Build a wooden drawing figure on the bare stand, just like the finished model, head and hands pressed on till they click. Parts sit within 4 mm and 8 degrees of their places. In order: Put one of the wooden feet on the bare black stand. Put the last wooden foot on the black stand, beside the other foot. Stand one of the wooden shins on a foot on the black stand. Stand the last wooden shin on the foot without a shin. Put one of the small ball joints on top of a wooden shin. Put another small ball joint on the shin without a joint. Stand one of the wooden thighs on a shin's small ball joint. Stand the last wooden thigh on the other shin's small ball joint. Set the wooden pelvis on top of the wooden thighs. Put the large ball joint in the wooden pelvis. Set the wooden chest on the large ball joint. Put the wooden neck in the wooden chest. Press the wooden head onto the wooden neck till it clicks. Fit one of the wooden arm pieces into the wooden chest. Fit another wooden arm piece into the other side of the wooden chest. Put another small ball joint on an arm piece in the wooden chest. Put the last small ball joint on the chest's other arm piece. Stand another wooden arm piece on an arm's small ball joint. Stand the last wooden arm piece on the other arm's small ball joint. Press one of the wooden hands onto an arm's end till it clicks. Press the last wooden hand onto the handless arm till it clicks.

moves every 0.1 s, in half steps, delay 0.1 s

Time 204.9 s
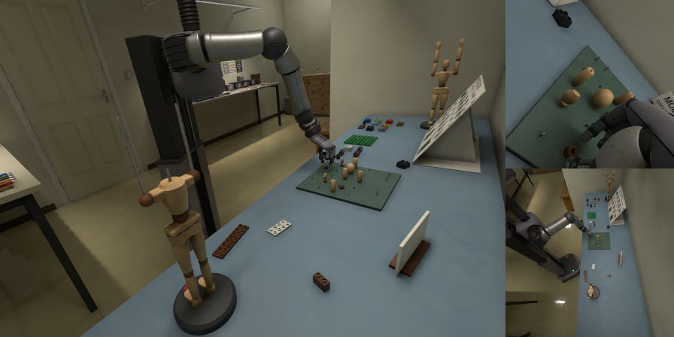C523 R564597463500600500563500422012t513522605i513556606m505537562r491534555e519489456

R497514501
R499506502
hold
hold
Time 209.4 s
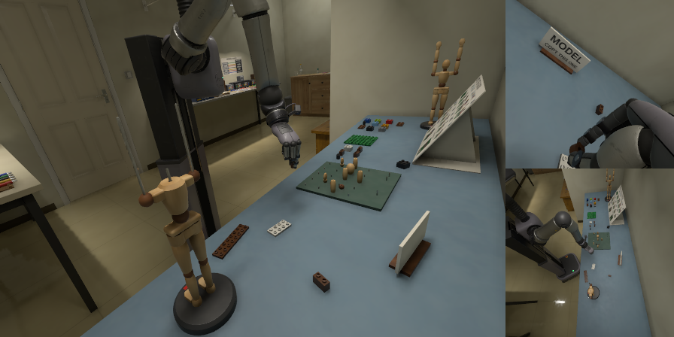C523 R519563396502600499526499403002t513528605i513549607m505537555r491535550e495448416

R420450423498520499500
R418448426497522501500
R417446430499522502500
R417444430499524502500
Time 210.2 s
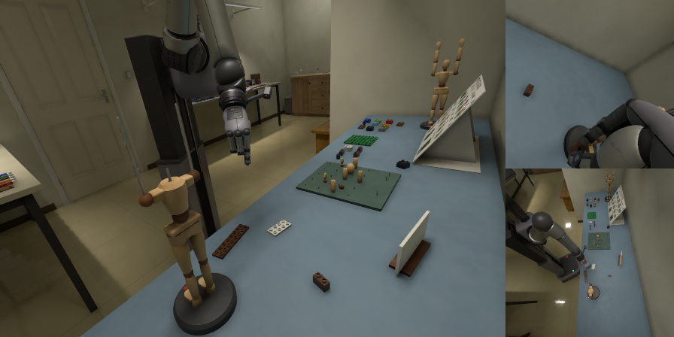C523 R489544369502600498498498400002t513528605i513549607m505537555r491535550e472431415

R415442429497524501500e479474519
R415444429499522502500
R420444427499522502500t502509498
R426446423499520502500
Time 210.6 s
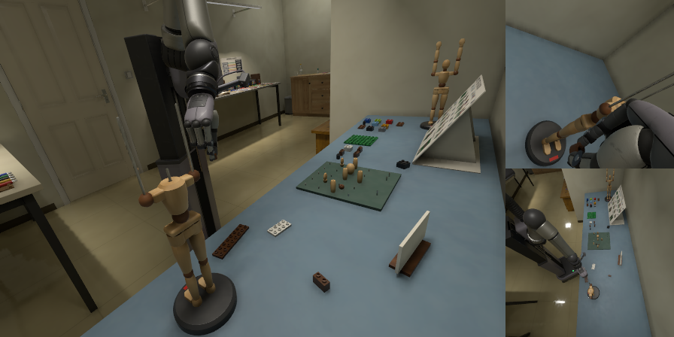C523 R471532353502600497482498402002t513528605i513549607m505537555r491535550e469427418

R442448417497514501500
R459450413
R476460414
R490470420500498500500
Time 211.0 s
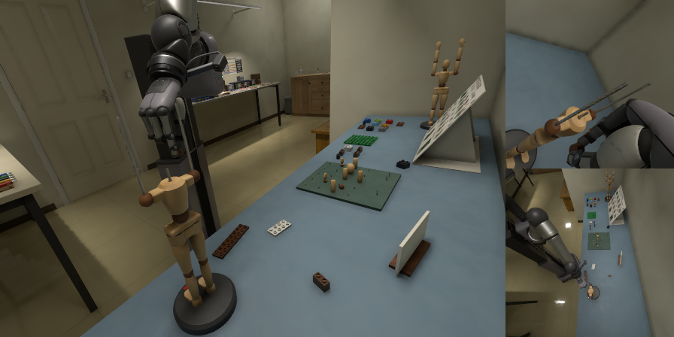C523 R464524338502600497478497403002t513528605i513549607m505537555r491535550e474430417

R501482435500496500500
R506490450498494499500
R505498472
R503502488
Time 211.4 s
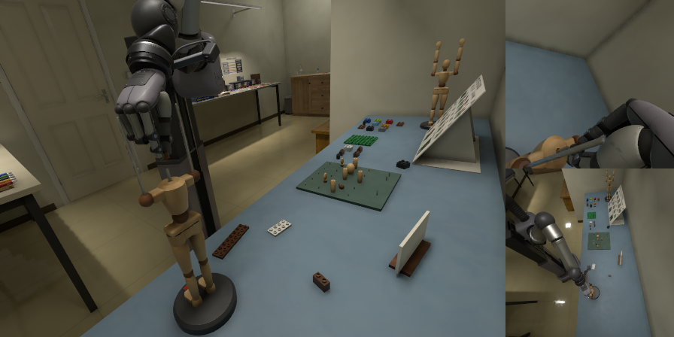C523 R465523329502600496481497402002t513528605i513549607m505537555r491535550e475434412

R501504498
hold
hold
hold
hold
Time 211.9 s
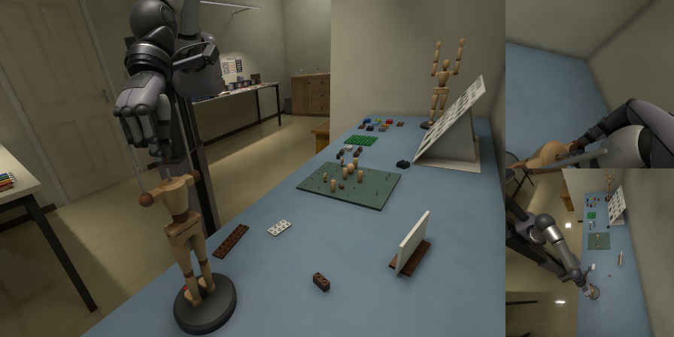C523 R465523329502600496481497402002t513528605i513549607m505537555r491535550e475435411

hold
hold
R501496503
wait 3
R500502504499500502500
R500506504497500503500
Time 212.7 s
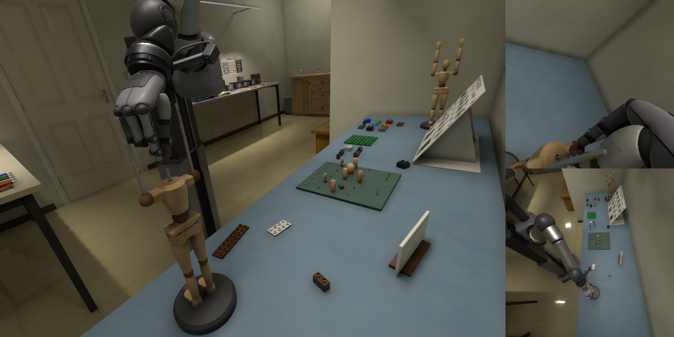C523 R465523329502600496481496402002t513528605i513549607m505537555r491535550e475435412

R500512504494500504500
R500514504494500504500t500508497
R498514504
R499512502
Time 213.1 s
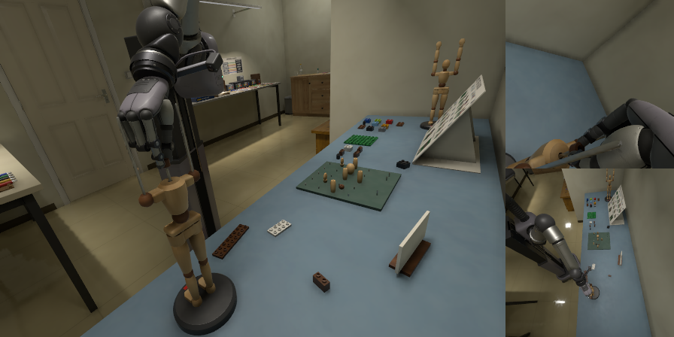C523 R465526329500600493481493402002t513528605i513549607m505537555r491535550e474435411

R499508502
R501504503
R501502503
hold
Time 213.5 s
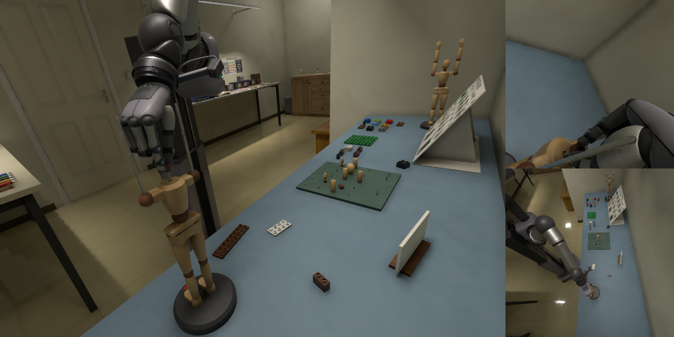C523 R465527329499600493481493402002t513528605i513549607m505537555r491535550e474435410

hold
hold
R499502502
R499506502
R501512503
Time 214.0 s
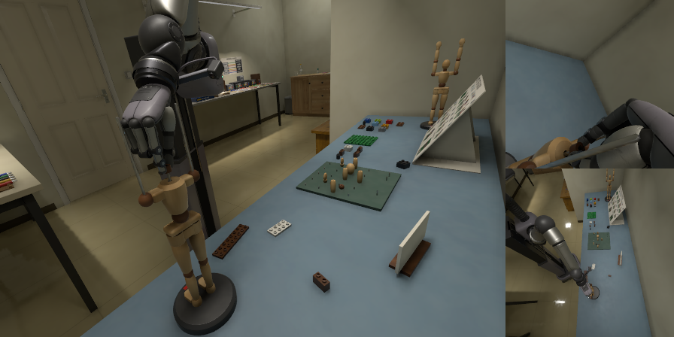C523 R465528329499600493481493402002t513528605i513549607m505537555r491535550e473435409

R502518501
R500516500
R499510502
R499504502
